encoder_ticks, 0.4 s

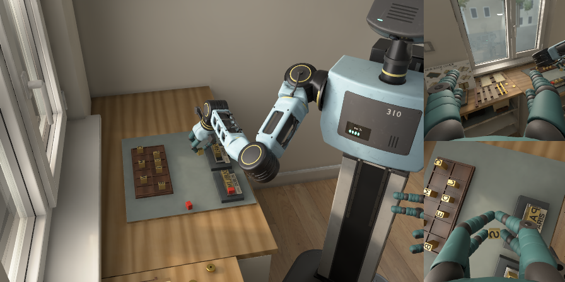R joints 61 -4 109 129 -44 -69 77, 104 -590 100, -13 -43 -90, -89 44 -8, 0, tips 19 -5 131, 19 7 131, -19 17 131, -19 -18 131. L joints -4 19 22 139 -86 75 -136, 406 152 378, 47 -88 -7, -88 -46 -15, 112, tips 19 66 131, 19 -66 131, -19 -66 131, -19 66 131. Torso joints 702. Base. Camera 1164 156 1039, -68 -44 -58, -54 84 0
2737,2006,3293,3510,1547,1266,2921,0,19,-5,131,19,7,131,-19,17,131,-19,-18,131,2003,2260,2299,3627,1069,2896,505,112,19,66,131,19,-66,131,-19,-66,131,-19,66,131,702,0,0,2048

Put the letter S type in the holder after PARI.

2760,1952,3417,3605,1602,1360,3056,0,19,-3,130,19,3,129,-19,12,129,-19,-13,130,2004,2260,2298,3626,1069,2896,505,112,19,66,131,19,-66,131,-19,-66,131,-19,66,131,702,0,0,2048
